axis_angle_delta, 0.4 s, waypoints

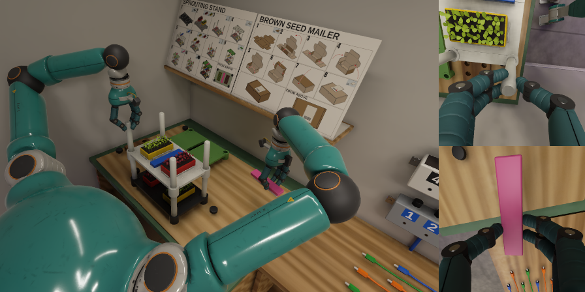R 544 -240 193, -1 0 -100, 94 -33 -1, 23, tips 0 -20 145, 12 20 146, -12 21 147. L 396 254 285, 3 1 -100, -99 13 -2, 9, tips 0 12 145, 12 -13 146, -12 -15 146. Base. Camera -109 -415 768, 71 42 -57, 55 -83 8

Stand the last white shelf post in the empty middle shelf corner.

right position: 0.0 0.0 0.0; gripper: 0.9; thumb: 0.0 1.5 -0.6; index: 0.0 -1.2 -0.4; middle: 0.0 -1.2 -0.4
left position: 0.0 0.0 -1.1; gripper: 0.0; thumb: 0.0 -0.8 -0.3; index: 0.0 0.6 -0.2; middle: 0.0 0.8 -0.2
base: 0.0 0.0 0.0
